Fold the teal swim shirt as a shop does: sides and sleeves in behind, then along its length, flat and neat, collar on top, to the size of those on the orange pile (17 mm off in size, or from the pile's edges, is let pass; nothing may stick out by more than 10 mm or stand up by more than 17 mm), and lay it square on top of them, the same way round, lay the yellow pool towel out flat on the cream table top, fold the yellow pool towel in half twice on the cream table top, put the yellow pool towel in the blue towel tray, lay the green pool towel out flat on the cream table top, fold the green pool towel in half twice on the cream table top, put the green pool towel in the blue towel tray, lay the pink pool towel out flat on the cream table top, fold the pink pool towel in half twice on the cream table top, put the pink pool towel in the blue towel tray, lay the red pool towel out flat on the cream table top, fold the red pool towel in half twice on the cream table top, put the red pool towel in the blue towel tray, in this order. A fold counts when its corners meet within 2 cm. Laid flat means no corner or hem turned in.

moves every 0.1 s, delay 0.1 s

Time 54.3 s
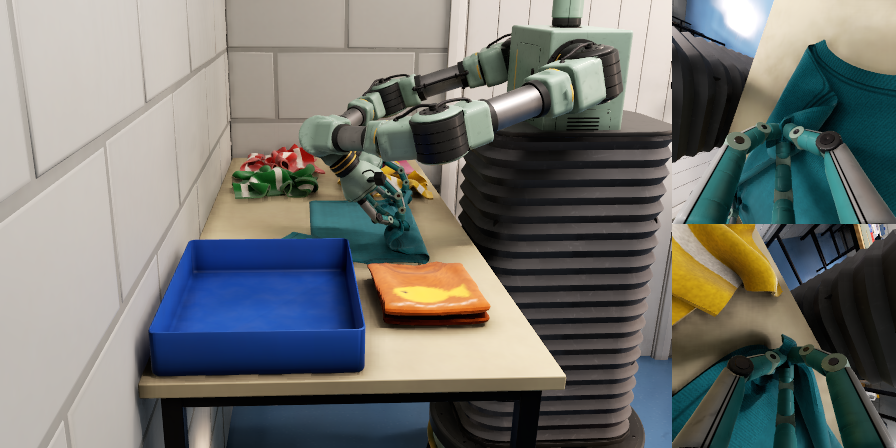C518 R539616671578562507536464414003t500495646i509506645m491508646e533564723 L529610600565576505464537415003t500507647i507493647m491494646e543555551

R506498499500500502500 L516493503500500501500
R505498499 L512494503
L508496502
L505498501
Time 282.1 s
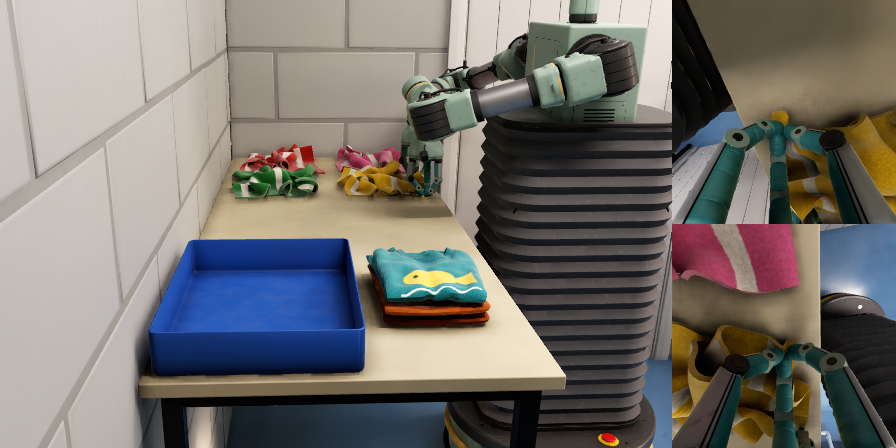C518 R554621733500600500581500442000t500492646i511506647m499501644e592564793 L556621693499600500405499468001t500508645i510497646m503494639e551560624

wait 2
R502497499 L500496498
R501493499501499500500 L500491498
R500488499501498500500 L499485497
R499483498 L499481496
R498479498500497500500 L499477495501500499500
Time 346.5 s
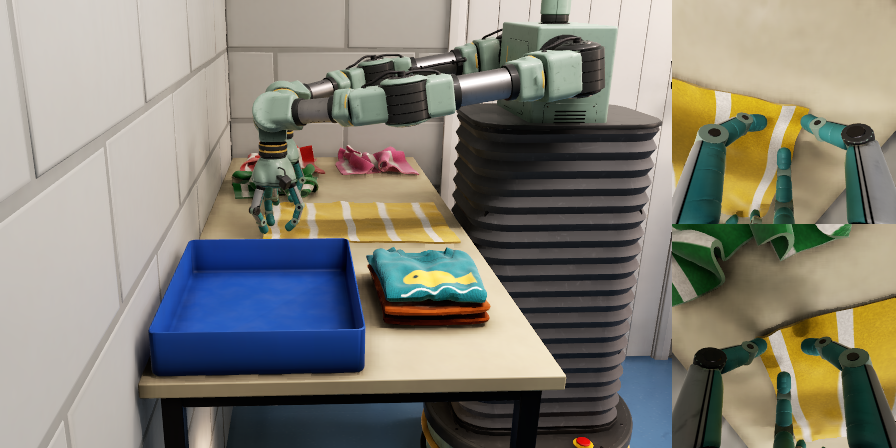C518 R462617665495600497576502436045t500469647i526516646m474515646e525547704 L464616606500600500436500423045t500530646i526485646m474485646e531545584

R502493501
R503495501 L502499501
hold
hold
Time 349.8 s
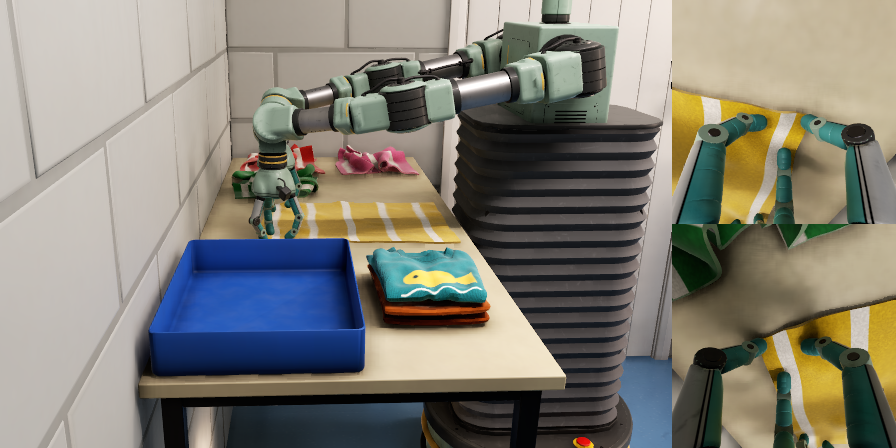C518 R460621664497600497576500436045t500469647i526515646m474515646e528549687 L464621606500600500436500423045t500530646i526485646m474485646e531549587

hold
hold
Ri502501502
Li501500501
Lm500499501
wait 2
Rt500505500i497498501m504498500 L503503501t500496500i496502500m504502500
R504502501
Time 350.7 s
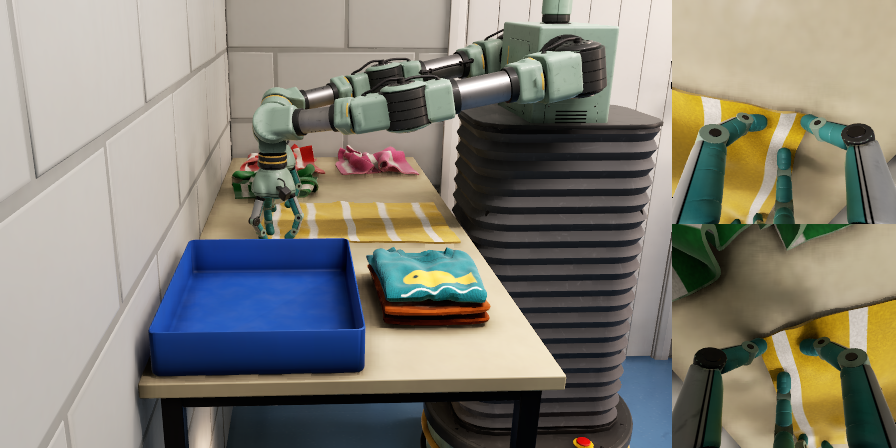C518 R460621664497600497577500436044t500469647i525514646m474515646e528549687 L464621606500600500436500423045t500530646i526485646m474485646e531549587

R504503500t500505500i496498500m504498500 Lt500495500i496502500m504502500
R504503500t500505500i496498500m504498500 L503504502t500495500i496502500m504502500
R505502499t500505500i496498500m504498500 Lm504502500
Rt500505500i496498500m504498500 L504503502t500496500i496502500
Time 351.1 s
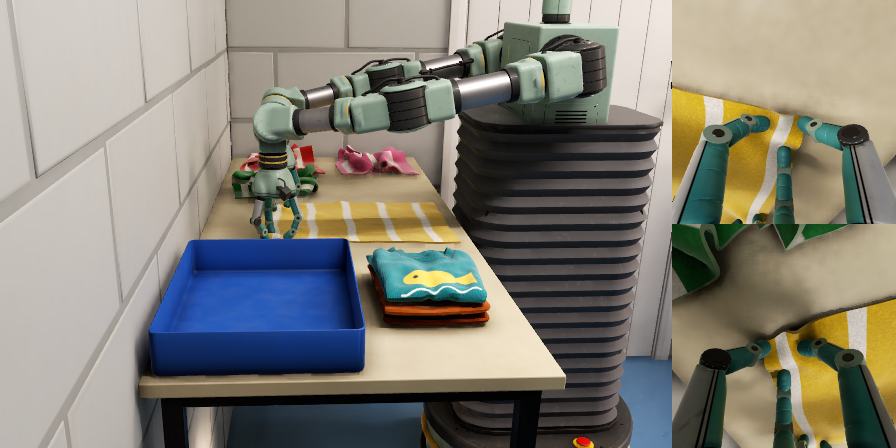C518 R460621664497600497576500436035t500475647i522513646m477513646e528549686 L464621606500600500436500423036t500525646i523487646m477487646e531549587

R506502499t500505500i496498500m504498500 L504503502t500496500m504502500
R506502499t500505500m504498500 L504503502t500496500i497501500
Rt500505500i497498501m504498500 L504503502t500496500i497501500m504501500
R507502500t500505500i497499501m505498500 L504503502t500496500m504501500
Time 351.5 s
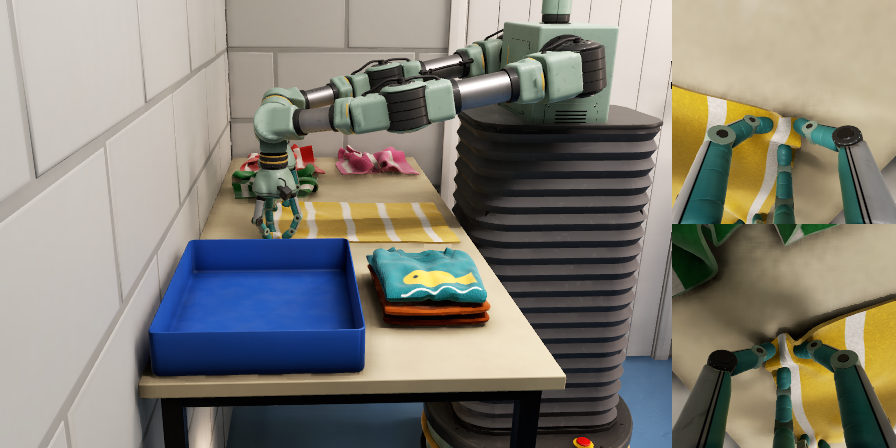C518 R460621663497600497576500436025t500481647i518510646m481511647e528549687 L464621607500600500436500423028t500520646i520489646m480489646e531549587

Rt500505500i497499501m505498500 L504503502t500495500i497501501
R507502500t500505500i496498500m505498500 L504503502t500495500i497501501m504501501
Rt500505500i496498500m506497499 L504504502t500495500i497501501
R505503500500500500500t500505500i496498500m506497499 Lt500495500i496501500m504502500
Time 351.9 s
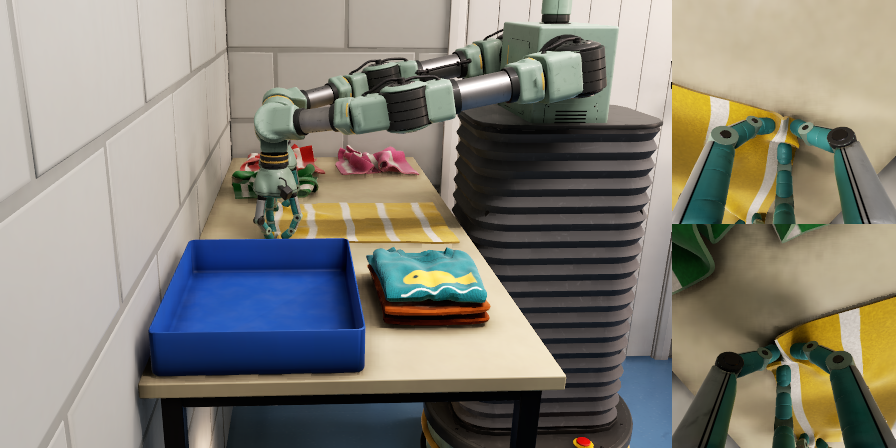C518 R461621662497600497577500436017t500487647i515508646m484509647e527549692 L464621607499600500436500423022t500516647i518491646m482490646e531549586

R505503501t500505500i496499500m506497499 L504504501t500495500i496501500m505502500
Rt500506499i495498500m502500499 Lt500495500i496502500m503501500
Rt500501499 L503503500t500495500i496501501m501499500
R504503502t500510495i489494494m513493493 Lt500494500i496501501
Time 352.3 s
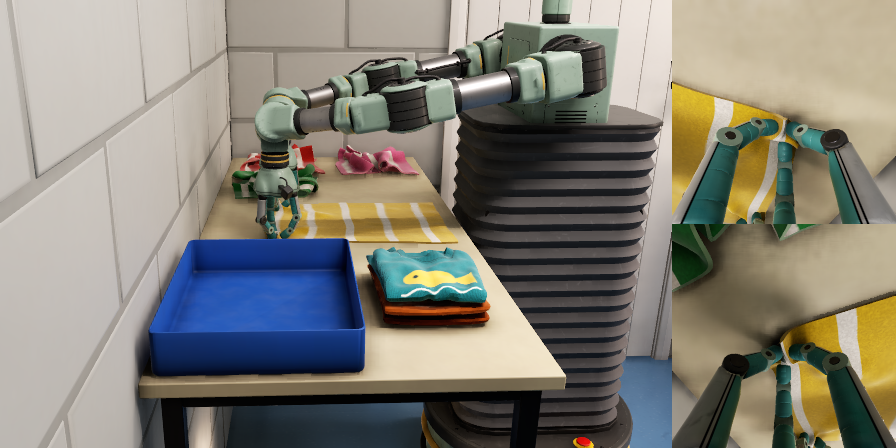C518 R461621662497600497577500436011t500490648i513507647m486508648e527549693 L465621608499600500436500423014t500511647i514493646m484492647e531549586

Rt500522486i475485481m528484481 Lt500494499i495502500
Rt500533477i464479466m539478466 L503504500t500493499i499501500
R504502502t500533475i463478463m539477463 Lt500490495i488507494m512507495
Lt500478485i473516480m527516482
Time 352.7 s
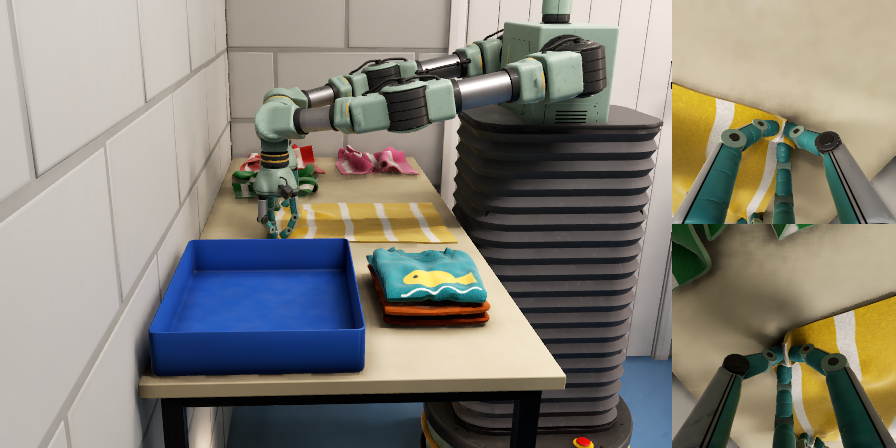C518 R461621662497600497577500436007t500492646i510507646m489507646e527549693 L465621607500600500436500423012t500507648i512492648m483490647e531549586

Lt500468474i462523464m539523467
Ri464478465 Lt500467473i461524462m538524465
Lm535523467
hold
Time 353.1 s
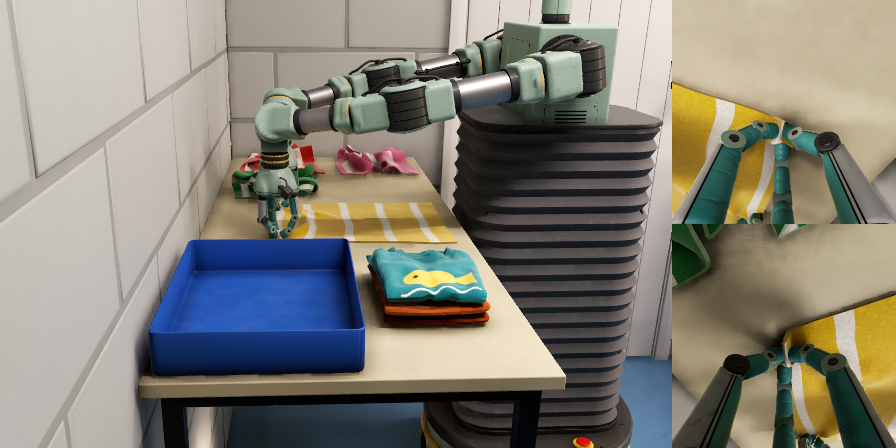C518 R461621662497600496577500436006t500492646i510506645m489507646e527549693 L465621608500600500436500424005t500505646i510492646m490491645e531549586

Li463524464
R505499503501500500500 L505500499
R508496503502500500500 L508497499499500500500
R511492503 L510493500
R513489503503500499500 L512489500499499501500
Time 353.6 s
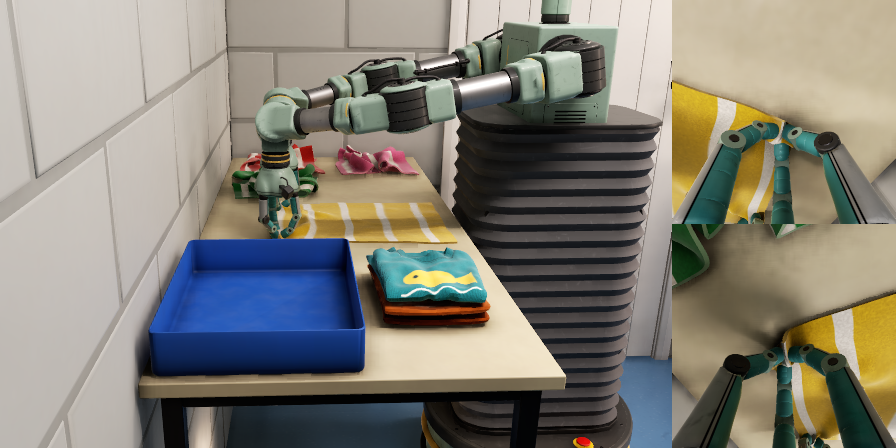C518 R462621661497600497577500436006t500492646i510506645m489507646e526549695 L465621608500600500435500424005t500505646i510491646m490491645e531549585

R515485504 L514485500
R516483503502500499500 L516482500
R517481504502501499500 L517481500499500501500
R518480503 L517480500
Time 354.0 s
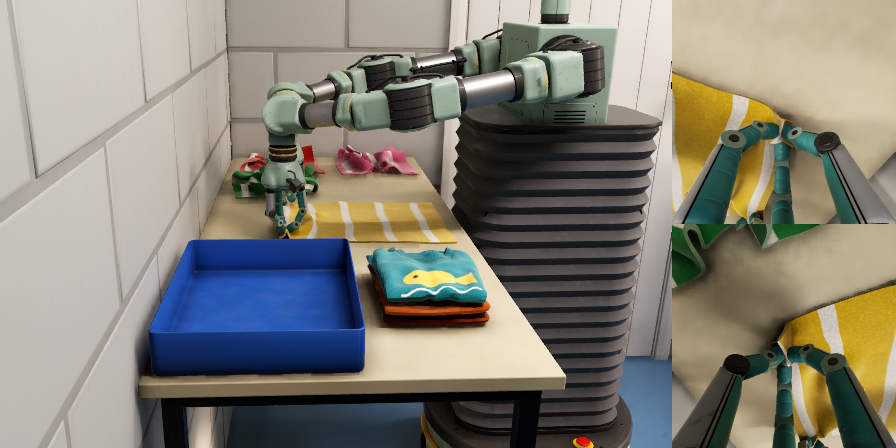C518 R466617661498600499577501436006t500492646i510506645m489507646e525547702 L469617608499600500436499423005t500505646i510491646m490491645e533546579

R519479504 L519479500
R520477504 L520477500
R521476504 L521476500
R522475504500500499500 L522475500500500499500
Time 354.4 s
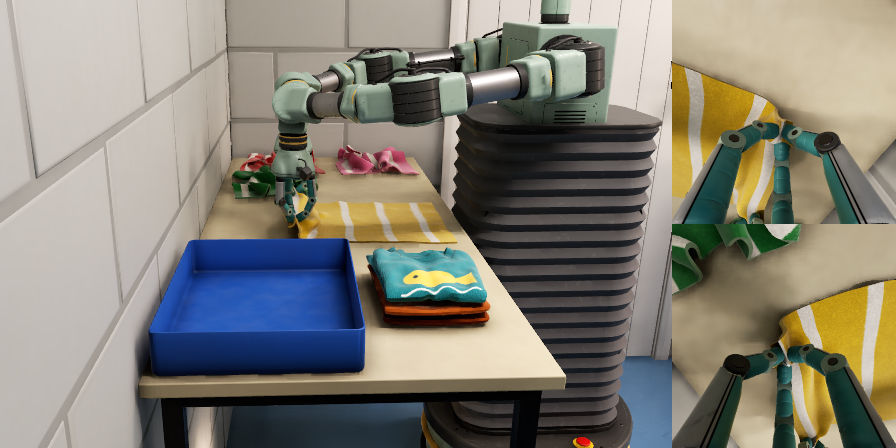C518 R471611662498600500576501435006t500492646i510506645m489507646e524543709 L474611609498600499436498423005t500505646i510491646m490491645e534543572

R523474504 L523474500
R524473504 L524473500
R526474505 L526473501
R527473505 L527473501
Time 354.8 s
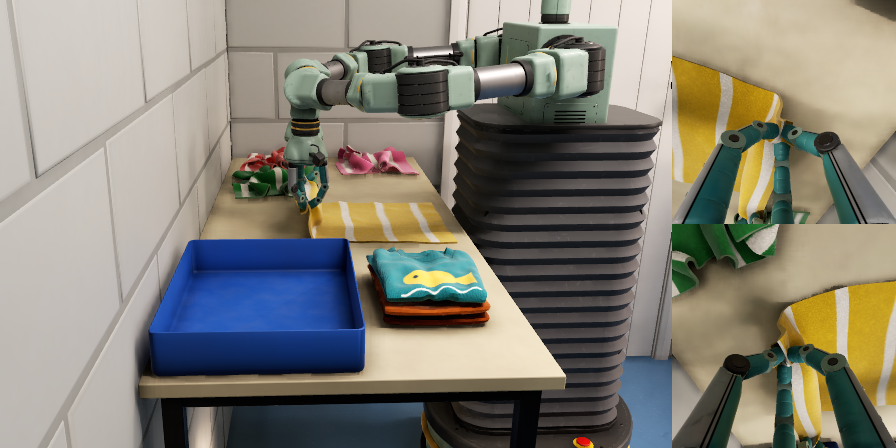C518 R478603662499600500577501436006t500492646i510506645m489507646e523539717 L481603609499600500436499424005t500505646i510491646m490491645e537538566

R528474505 L528474501499499499500
R529474504 L529475500
R530476504 L530476500
R531477504 L532477500500500499500
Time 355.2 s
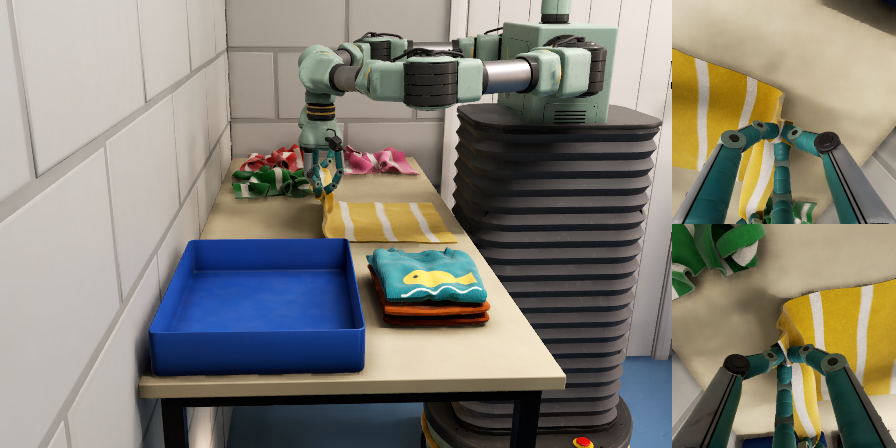C518 R487595663499600500577500436006t500492646i510506645m489507646e524534723 L490596610499600499436499423005t500505646i510491646m490491645e539534560

R533478504 L534478501
R535479505 L536479501
R537483505501500499500 L537482501
R537487505 L537486501
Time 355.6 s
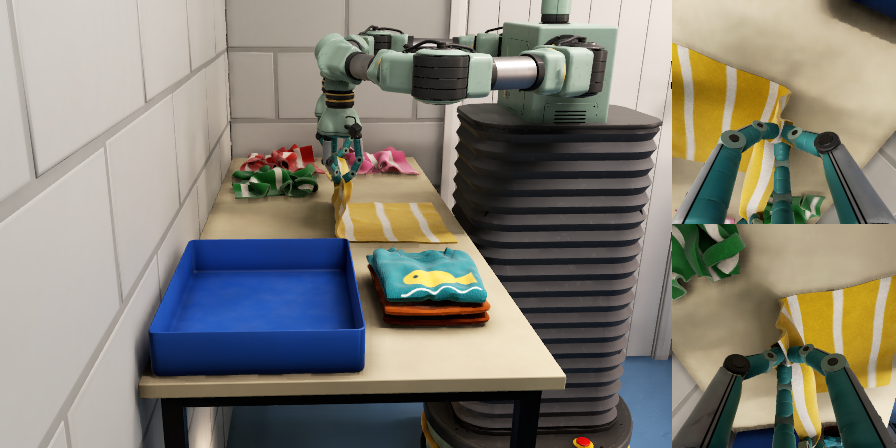C518 R497589663499600500577500436006t500492646i510506645m489507646e524531728 L500589610499600500436499423005t500505646i510491646m490491645e542530555

R537495504 L538495501
R537503504 L538503501
R537510504 L537510501
R536514504 L536514501
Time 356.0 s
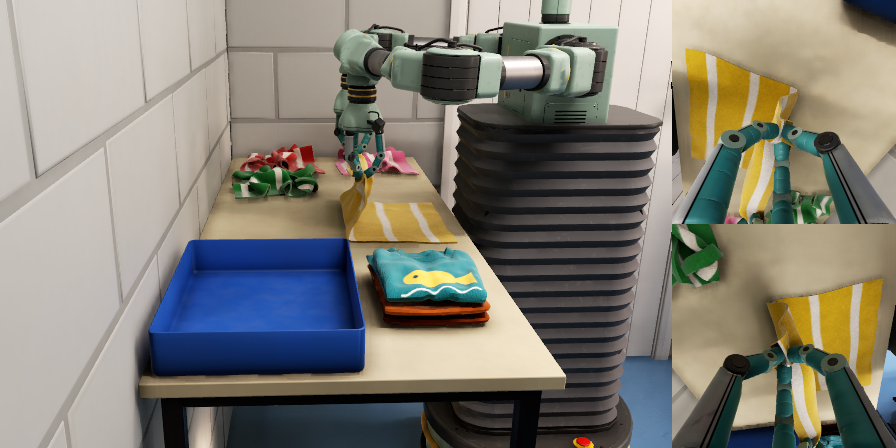C518 R508588664500600500577500436005t500492646i510506645m489507646e525530732 L511588610500600500436499423005t500505646i510491646m490491645e546530550

R535517504 L534516501
R533518504 L533518501
R531519504 L531518501
R529519504 L530519501
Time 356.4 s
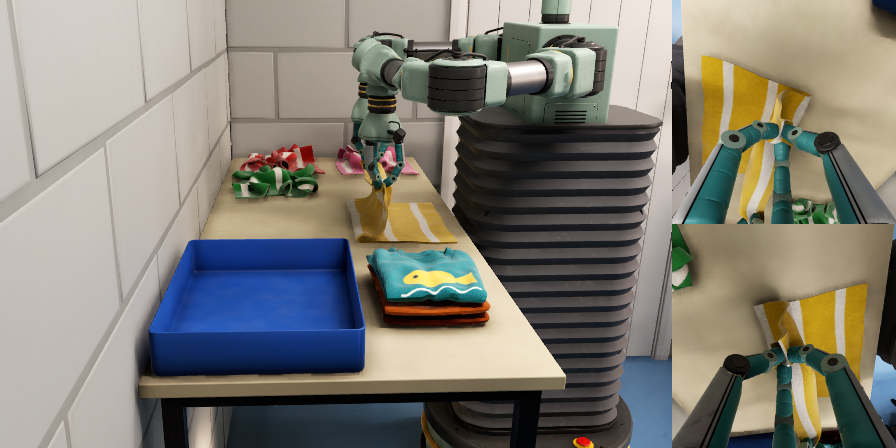C518 R519593664500600500577500436005t500492646i509506645m489507646e525535734 L522593611500600500436500423005t500505646i510491646m490491645e548534547

R527520504 L528519501
R527520504 L527520501
R525520504e503523502 L525520501
R524520504e503522502 L524520500
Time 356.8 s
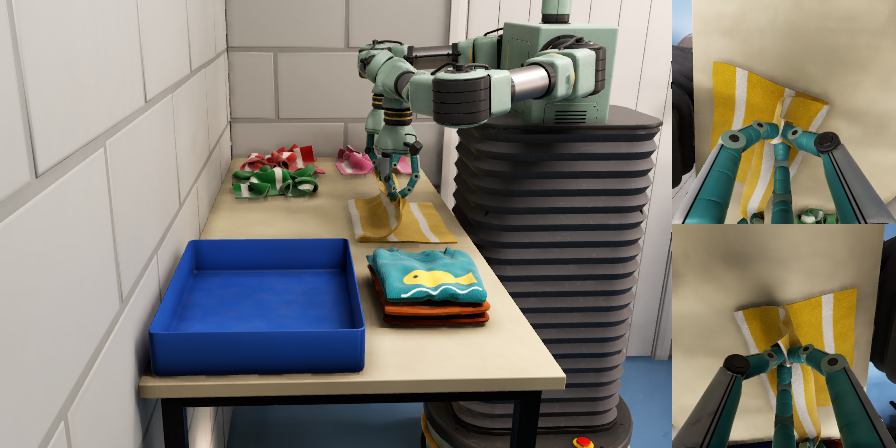C518 R527600664500600500577500436005t500492646i509506645m489507646e526540734 L530600611500600500436500423005t500505646i510491646m490491645e550538545

R522520503 L522520500
R521520503 L521520500
R519519503 L519519500
R517518503 L517518500
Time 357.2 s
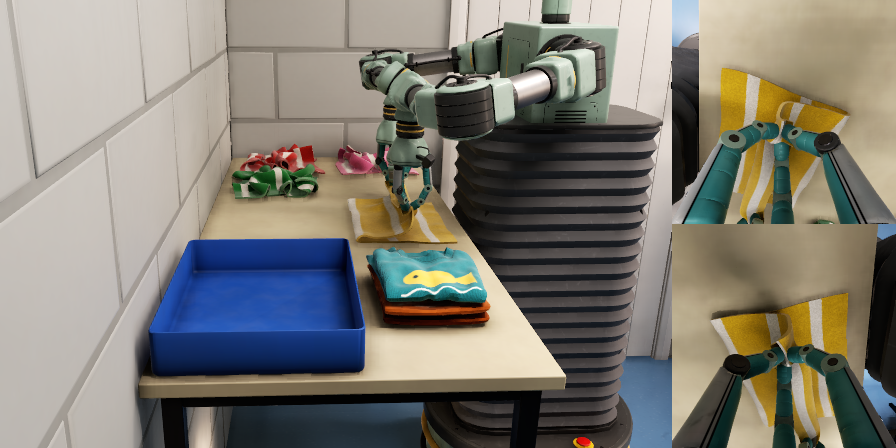C518 R533606665500600500577500436005t500492646i509506645m489507646e527547734 L536606611500600500436500423005t500505646i510491646m490491645e552543544

R515517503 L515517500
R514516503 L514516501
R513514503 L513514500
R511512503 L511512500
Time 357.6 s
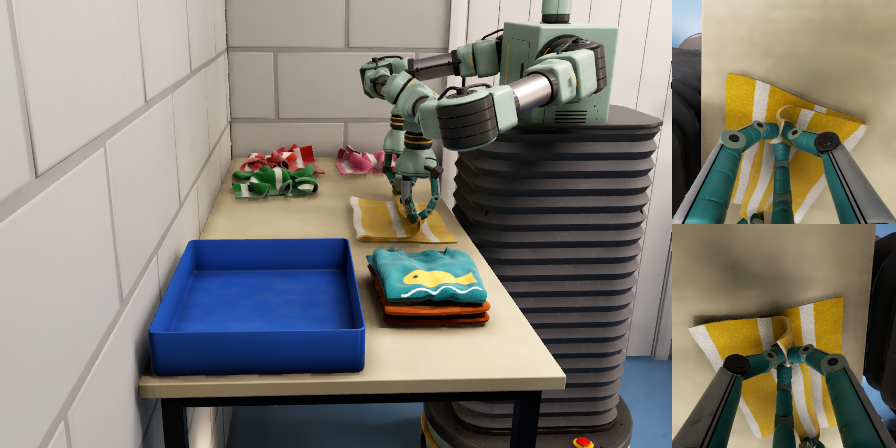C518 R538612665500600500577500436005t500492646i509506645m489507646e528551734 L541612612500600500436500423005t500505646i510491646m490491645e553548543

R508509503 L508508500
hold
hold
hold
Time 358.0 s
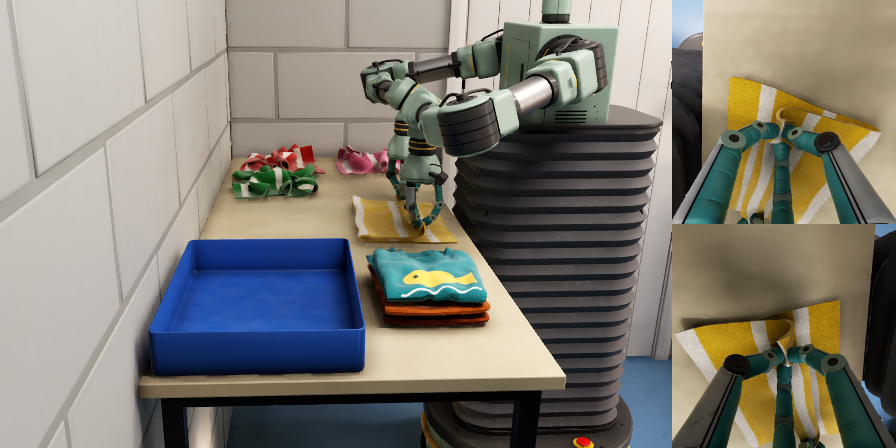C518 R540615665500600500577500436005t500492646i509506645m489507646e528554734 L543615612500600500436500423005t500505646i510491646m490491645e554550543

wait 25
R501497502500500501500 L501497499
R501495501 L501495498499500501500
R501492500500500503500 L501492497499500503500
R501490499500500503500 L501490497499500504500
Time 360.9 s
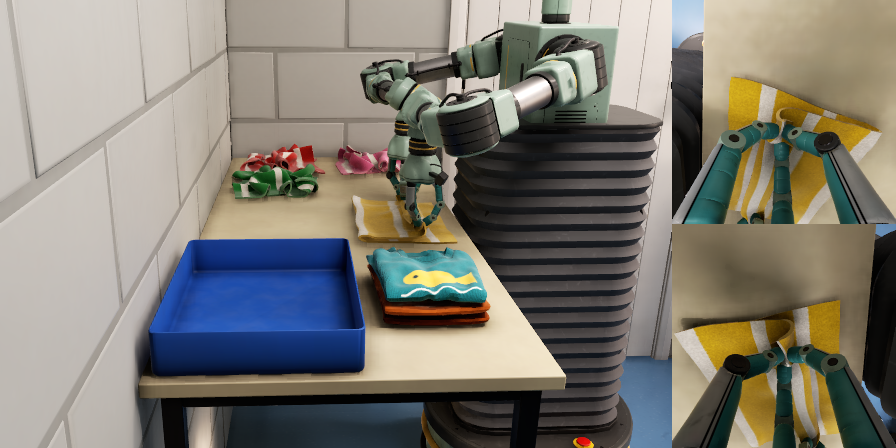C518 R540614665499600500577500436005t500492646i509506645m489507646e528554734 L543615612500600500436500423005t500505646i510491646m490491645e554550543

R501488498500501504500 L501489497499500504500
R500488498500501504500 L501488497499500504500
R500489498500500504500 L500489497
R500491499500500503500 L500490498499499503500
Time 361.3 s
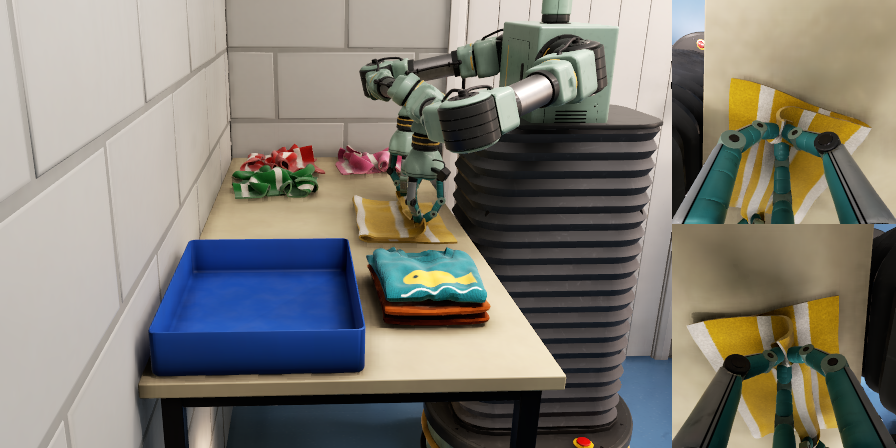C518 R539611664496600500576503435005t500492646i509506645m489507646e527552732 L543612611496600499436497424005t500505646i510491646m490491645e554548542

hold
R501496501
hold
L501498500500500500500
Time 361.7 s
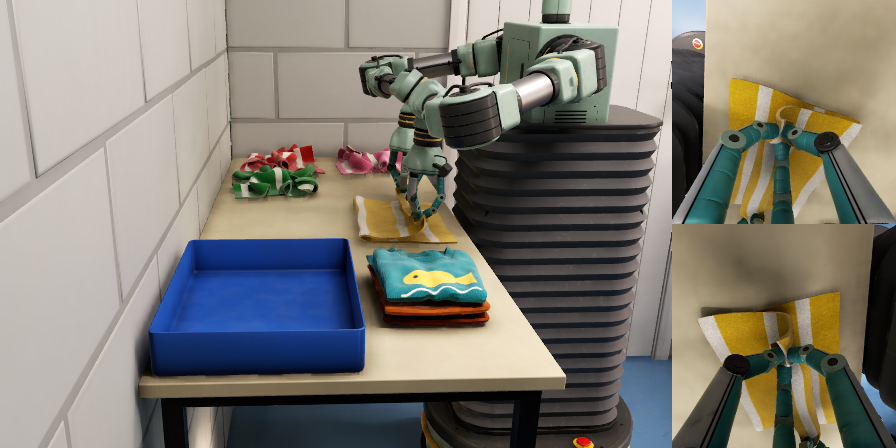C518 R539610663493600499576505436005t500492646i509506645m489507646e527550731 L542610610493600499436495423005t500505646i510491646m490491645e554547542

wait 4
R502498503t500530477i466479467m536479466 L502499500t500470476i464524466m532522470
R503498503t500516488i478486482m524486481 L503498499t500485487i477516481m520515483
R504497503t500492498i502500497m500499496 L505497499t500510498i501502497m498502498
R505497503t500478500i516508501m486508500 L506496499t500524501i515493501m484494502
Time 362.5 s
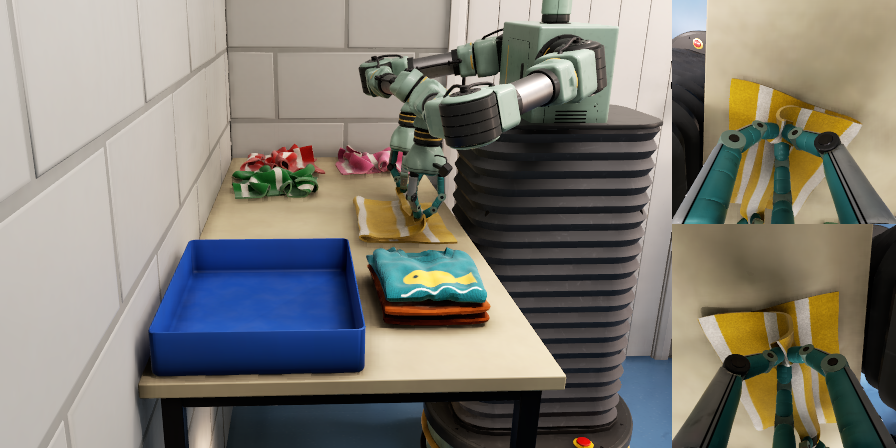C518 R539609663493600499576505436006t500492646i510506645m489507646e527550731 L543610610493600499436495423005t500505646i510492646m490491645e554547542

R506495503t500477501i518510502m484510501 L506495500t500525501i518490502m482492503
R505494503t500480502i517511503m484510502 L505495501t500520502i518489503m482491503
R505494502t500493501i508505501m493504501 L504494501t500507500i508496501m493496501
R504494501t500500501i502501500 L504493501t500501500i502499500m499499500
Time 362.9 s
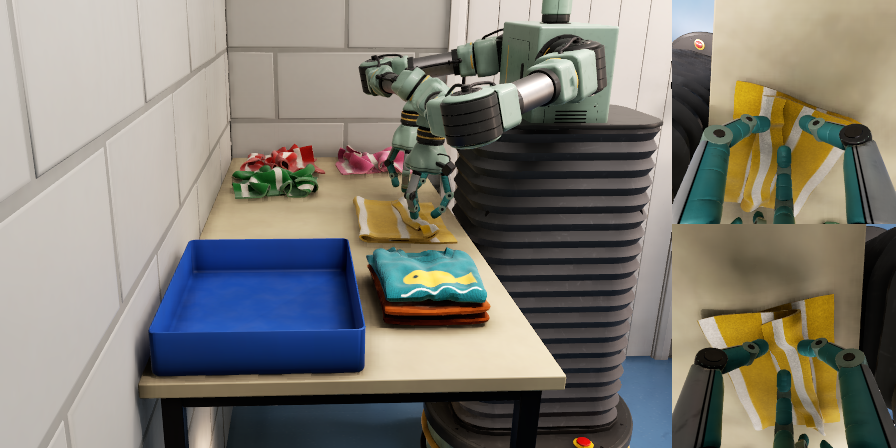C518 R541608664493600500576505435043t500469646i525514646m475514646e527550731 L544609610493600499436495423044t500531647i525485647m474486647e554546541

R503494501t500503500i499499500m501499500 L503493501t500498500i499501500
R502494500 L502494501
hold
R502497501
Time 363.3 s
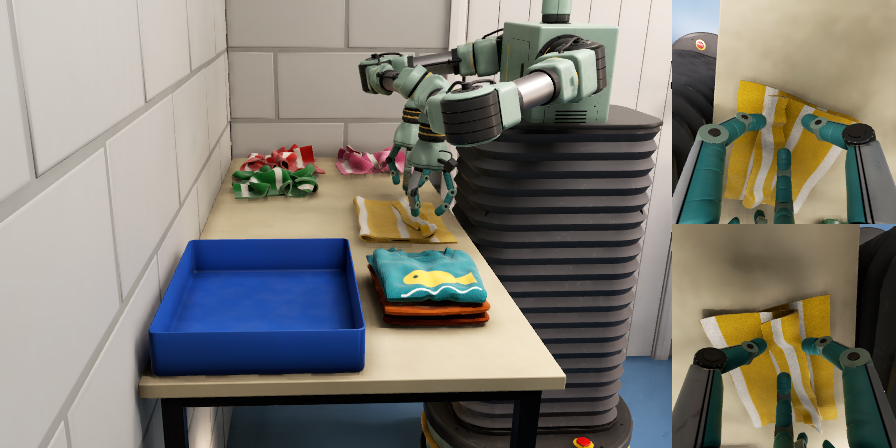C518 R541607664493600500576505435046t500469647i527515647m473515646e526549731 L545607610493600499436495423047t500531647i527484647m473484647e554545541

hold
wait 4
R500499500
R499499500 L500499501
hold
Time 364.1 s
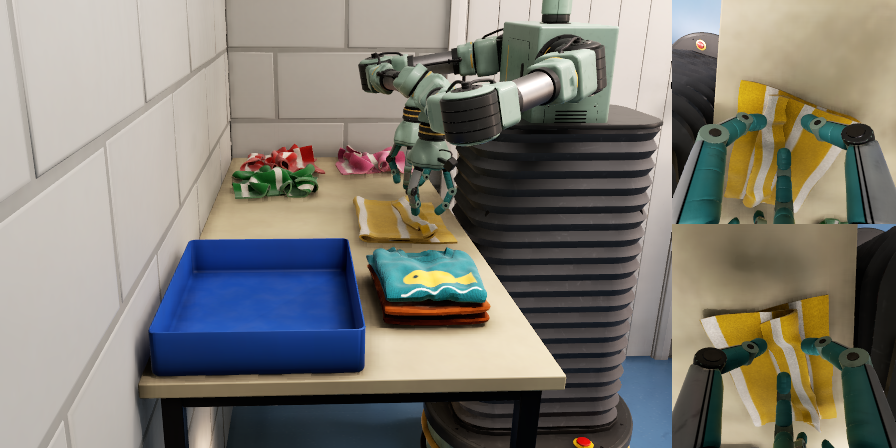C518 R542606664493600500576505435045t500470647i527515647m473515646e526548731 L545607610493600499436495423046t500531647i527485647m473484647e554545541

hold
hold
R501499501t500491500i509505500m493505500
Rt500474500i521512502m480512502 L501499501
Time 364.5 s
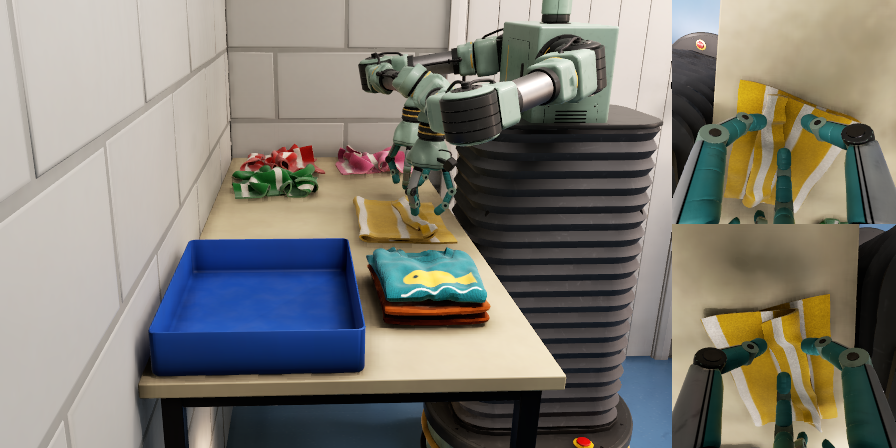C518 R541606664493600500576505436045t500469647i527515647m473515646e526548731 L545607610493600499436495423046t500531647i527485647m473484647e554545541

Ri521512502m479512502
Ri521513500m480511501
Ri519511498m485508500
Rt500499500i516509498m488507500
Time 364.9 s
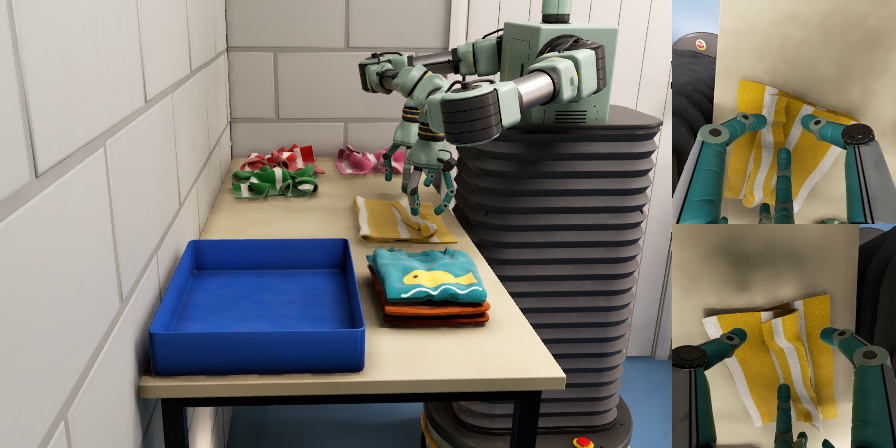C518 R541606664493600500576505435097t500444647i550529648m451528648e526548731 L545607610493600499436495423046t500531647i527485647m473484647e554545542

Rm491506500
Rm492505500
Rm492505500
Rm492504499
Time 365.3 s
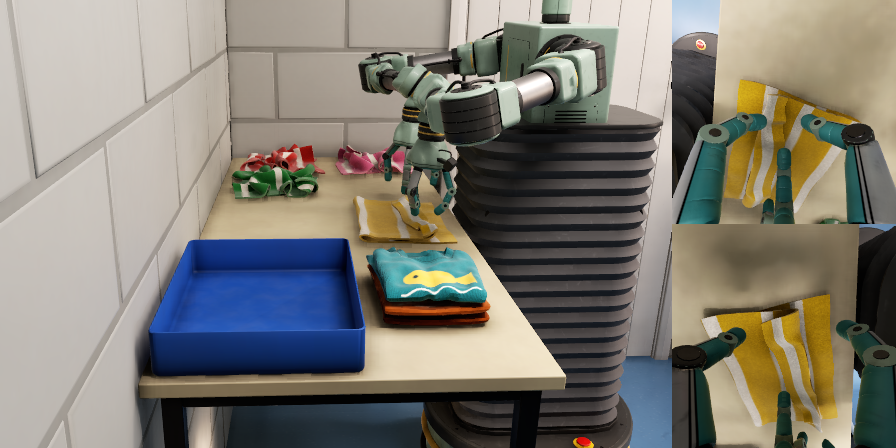C518 R541606664493600500576505435116t500444647i563536647m439535648e526548731 L545607610493600499436495423046t500531647i527485647m473484647e554545542

Rm492504499
Rm494503498
hold
hold
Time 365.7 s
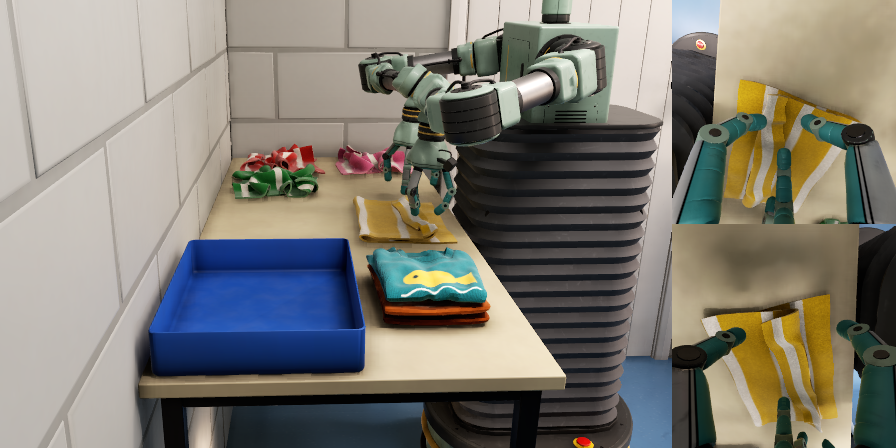C518 R541606664493600500576505435123t500444647i563536647m430540647e526548731 L545607610493600499436495423046t500531647i527485647m473484647e554545542

R501499499500496500500m499501500
R502499498500492500500
R502500496501487500500t500501500
R503500495501484500500
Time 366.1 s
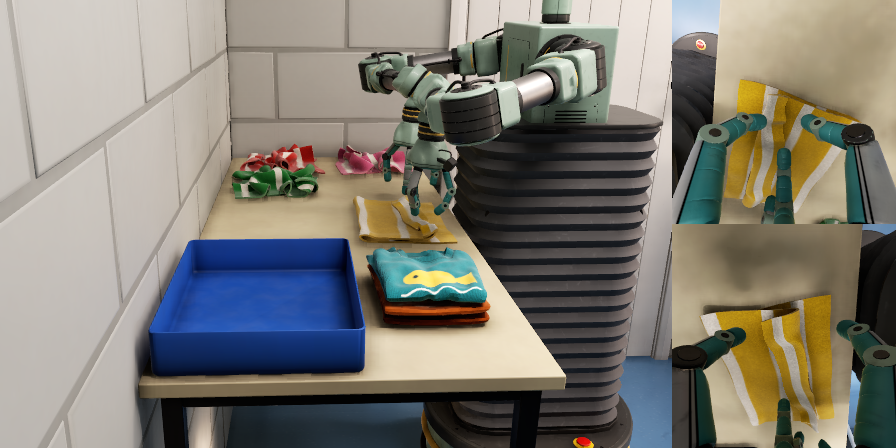C518 R541606663493600499579505439125t500444647i563536647m429541647e526548731 L545607610493600499436495423046t500531647i527485647m473484647e554545542

R503501494501481499500
R503501493501479499500
R503502493501478499500
R504504493501478499500
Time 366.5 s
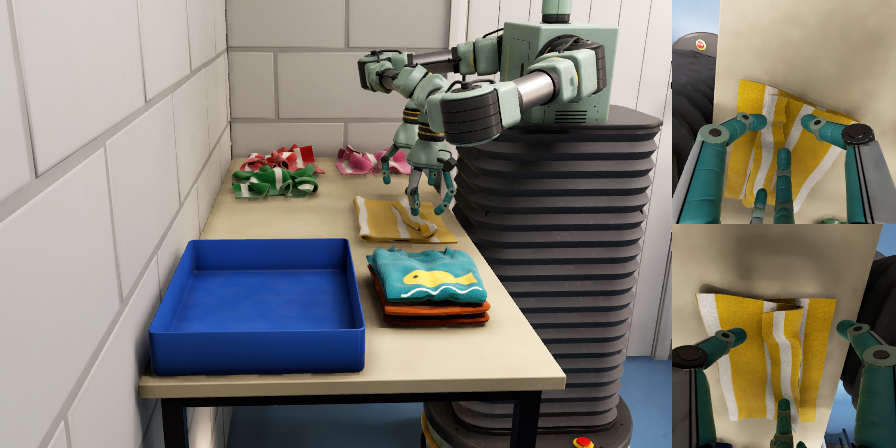C518 R542607661494600500590505457124t500445647i563536647m429541647e525546729 L545607610493600499436495423046t500531647i527485647m473484647e554545542

R503505494501478499500
R503506494501479499500
R503507495501480499500
R503507495500482500500
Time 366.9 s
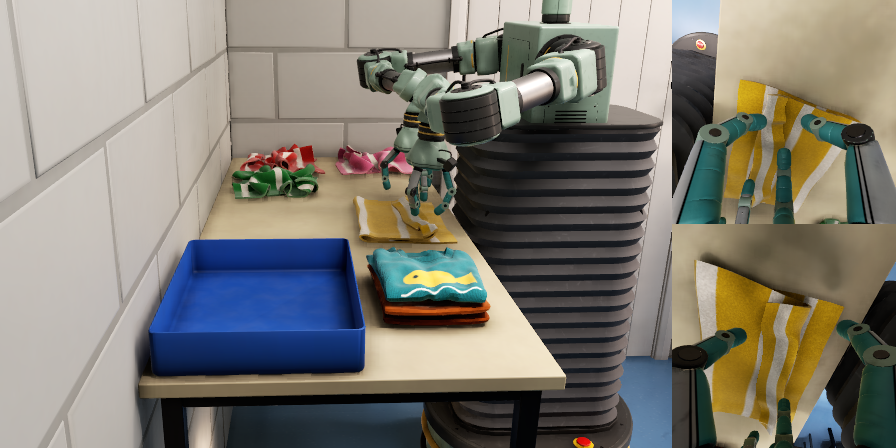C518 R543609659496600500598504480124t500445647i563536647m429541647e525545726 L545607610493600499436495423046t500531647i527485647m473484647e554545542

R503508496500484500500
R502509498500486500500
R502509499500488500500
R502509500500491500500
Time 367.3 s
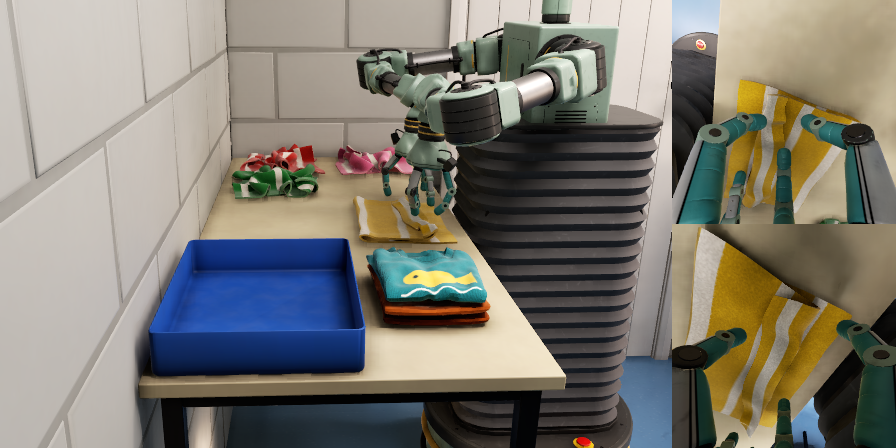C518 R543612658496600499600504497124t500445647i563536647m429541647e525545724 L545607610493600499436495423046t500531647i527485647m473484647e554545542

R502510500500493500500
R502511500500494500500
R502512501500495500500
R502512501
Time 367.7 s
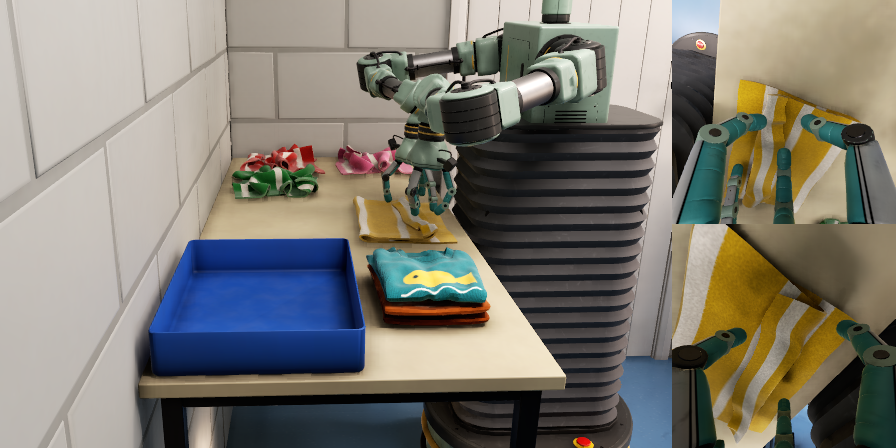C518 R543616657496600499600504506124t500445647i563536647m429541647e525547724 L545607610493600499436495423046t500531647i527485647m473484647e554545542

R501510501500498500500
R501508501
R501505501500499500500
hold
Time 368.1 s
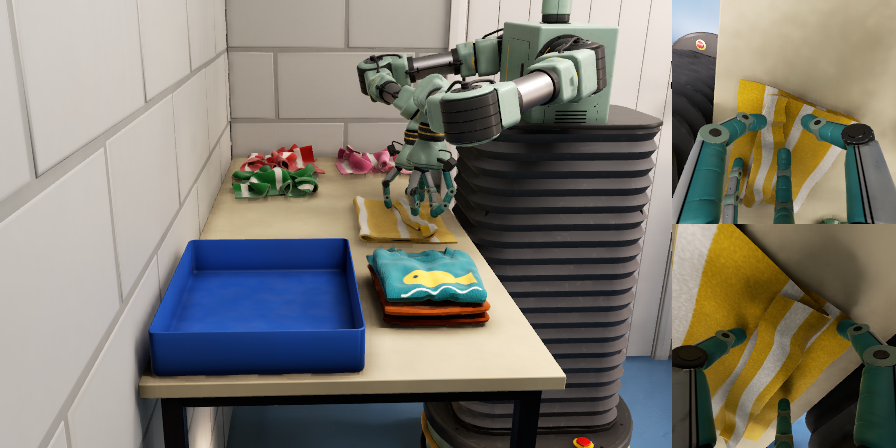C518 R544619657496600499600504508124t500445647i563536647m429541647e525549724 L545607610493600499436495423046t500531647i527485647m473484647e554545542

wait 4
R501500501
hold
R501501501
hold
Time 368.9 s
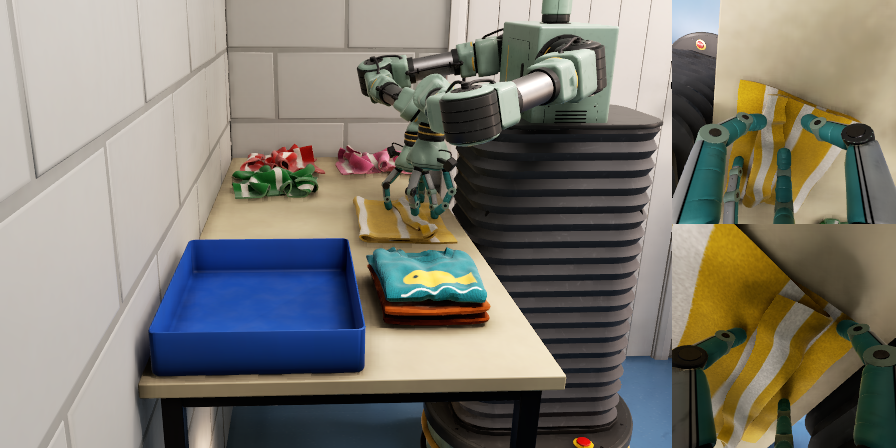C518 R544620657497600499600503508124t500445647i563536647m429541647e525550724 L545607610493600499436495423046t500531647i527485647m473484647e554545542

R501501501
R501501501
R501501501
R501501500
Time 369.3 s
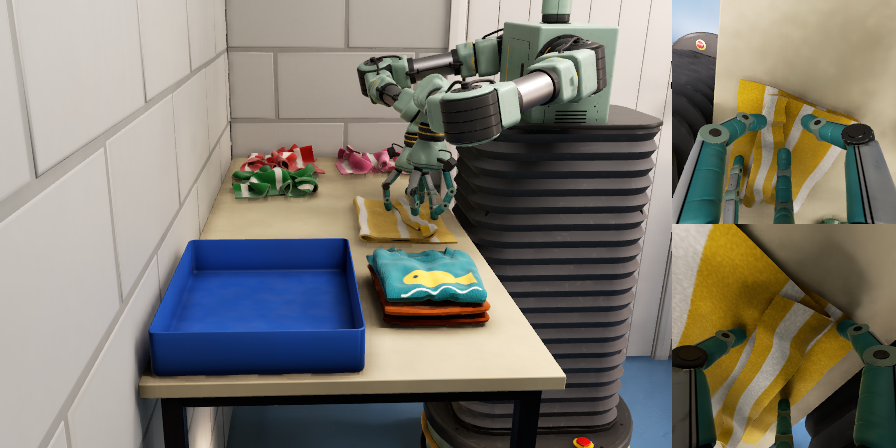C518 R544620657496600499600504508124t500445647i563536647m429541647e525550724 L545607610493600499436495423046t500531647i527485647m473484647e554545542

hold
hold
hold
R501500501
hold
R501501501
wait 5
Rt500490502
hold
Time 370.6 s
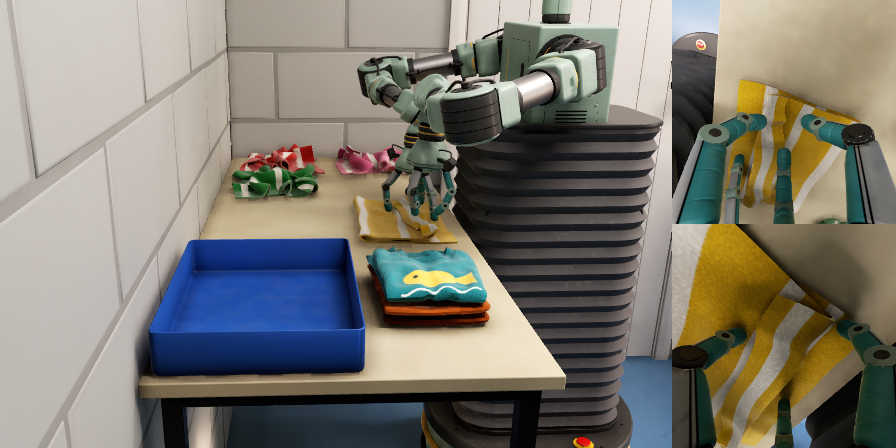C518 R544621657497600499600504508124t500445647i563536647m429541647e525550724 L545607610493600499436495423046t500531647i527485647m473484647e554545542

Rt500489502
R500501501t500489500
Rt500489500
Rt500488499
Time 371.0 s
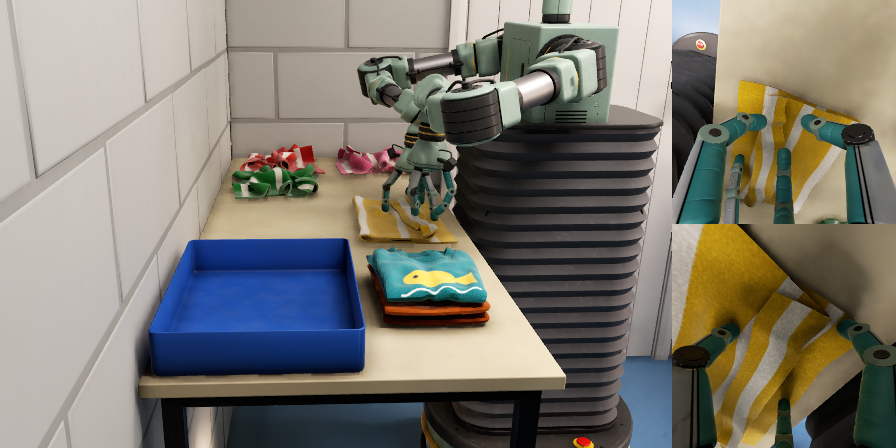C518 R544621657496600499600504508130t500435649i563536647m429541647e525550724 L545607610493600499436495423046t500531647i527485647m473484647e554545542

Rt500488498
Rt500489498
Rt500492498
hold
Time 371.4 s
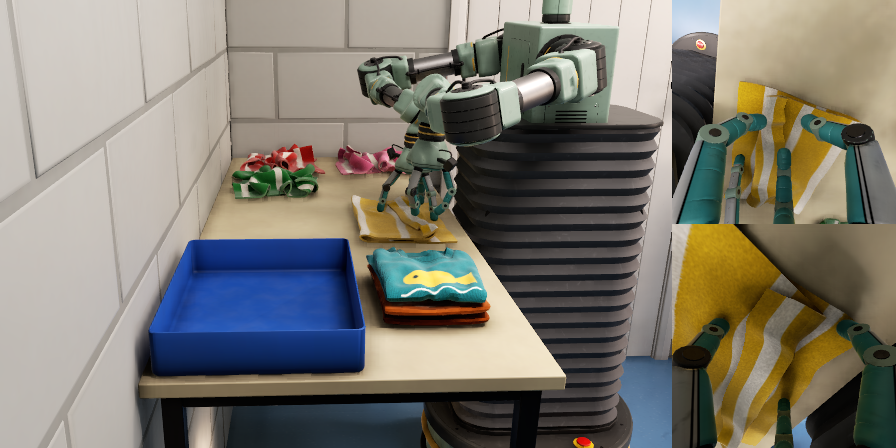C518 R544621657496600499600504508138t500423648i563536647m429541647e525550724 L545607610493600499436495423046t500531647i527485647m473484647e554545542

hold
R501497501
R501493501
R501488501
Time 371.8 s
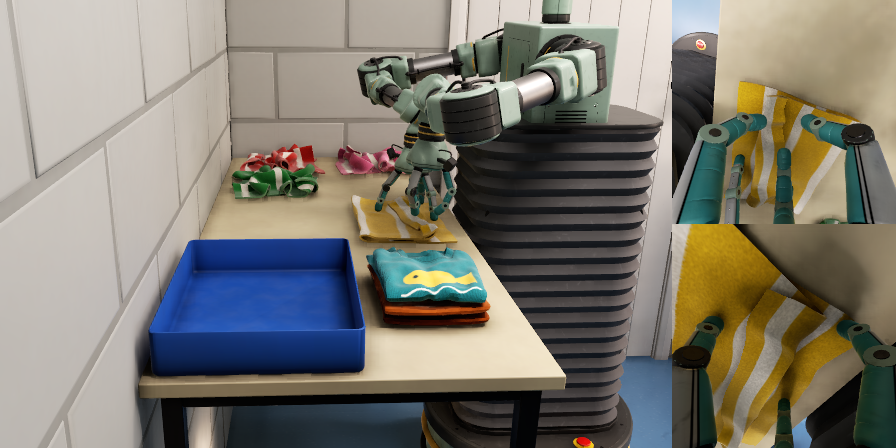C518 R544621657497600499600503508141t500419647i563536647m429541647e525550724 L545607610493600499436495423046t500531647i527485647m473484647e554545542

R501485501
R501484501
R501486501
R501490500
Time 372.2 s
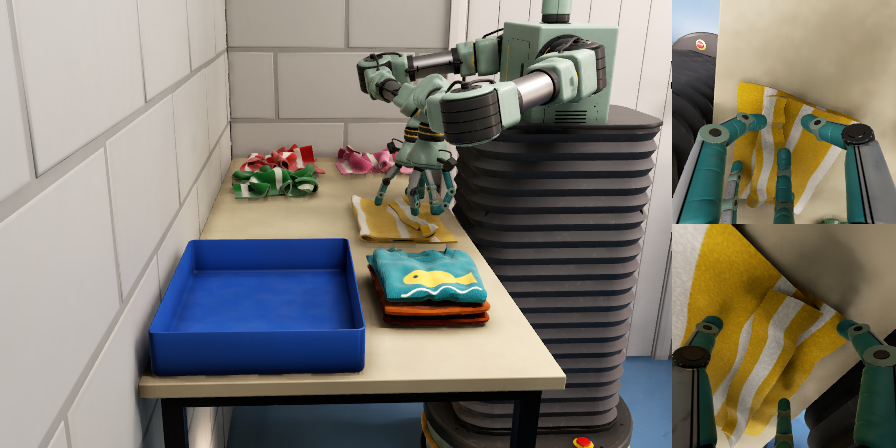C518 R544617657496600499600504508141t500419647i563536647m429541647e525548724 L545607610493600499436495423046t500531647i527485647m473484647e554545542

hold
hold
R501498501
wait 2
Rt500504499m502499499
